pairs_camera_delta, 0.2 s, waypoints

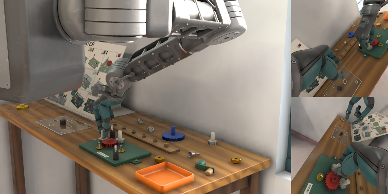R -131 105 1341, 0 97 25, -48 -22 85, 7, tips 15 31 124, 16 61 126, 7 45 63, -10 43 56. L -260 -17 1442, 1 97 25, -96 8 -26, 12, tips 15 -28 124, 15 -66 126, 7 -43 74, -10 -40 66. Base. Camera 1278, -1 -97 -24

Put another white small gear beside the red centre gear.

R: position x=+0 y=+0 z=+0 grip=+6 thumb thumb_x=+0 thumb_y=-4 thumb_z=+0 index index_x=-1 index_y=+6 index_z=+0 middle middle_x=+0 middle_y=-1 middle_z=+6 ring ring_x=+0 ring_y=-3 ring_z=+7 | L: position x=+0 y=+0 z=+0 grip=-1 thumb thumb_x=+0 thumb_y=+0 thumb_z=+0 index index_x=+0 index_y=+0 index_z=+0 middle middle_x=+0 middle_y=+0 middle_z=+0 ring ring_x=+0 ring_y=+0 ring_z=+0 | base forward=+0 left=+0 turn_left=+0.0
